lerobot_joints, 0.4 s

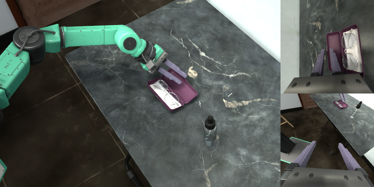R joints 58 35 -39 93 105 -91 127, 485 -38 129, -15 75 -64, 98 22 2, 80. L joints 79 91 -96 64 -59 37 -92, 509 576 53, 67 8 -74, -55 -61 -56, 17. Torso joints 608. Camera 705 -246 1064, -24 57 -78, 96 25 -12
{"right_j1.pos": 57.7, "right_j2.pos": 35.3, "right_j3.pos": -38.8, "right_j4.pos": 93.3, "right_j5.pos": 105.0, "right_j6.pos": -90.7, "right_j7.pos": 127.5, "right_grip.pos": 100, "left_j1.pos": 79.4, "left_j2.pos": 90.9, "left_j3.pos": -96.4, "left_j4.pos": 64.5, "left_j5.pos": -58.6, "left_j6.pos": 36.5, "left_j7.pos": -92.1, "left_grip.pos": 21, "t1.pos": 607.6}

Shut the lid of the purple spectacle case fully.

{"right_j1.pos": 57.7, "right_j2.pos": 35.4, "right_j3.pos": -38.8, "right_j4.pos": 93.3, "right_j5.pos": 105.1, "right_j6.pos": -90.7, "right_j7.pos": 127.5, "right_grip.pos": 100, "left_j1.pos": 76.4, "left_j2.pos": 87.0, "left_j3.pos": -98.1, "left_j4.pos": 58.8, "left_j5.pos": -50.7, "left_j6.pos": 34.3, "left_j7.pos": -99.5, "left_grip.pos": 21, "t1.pos": 607.6}
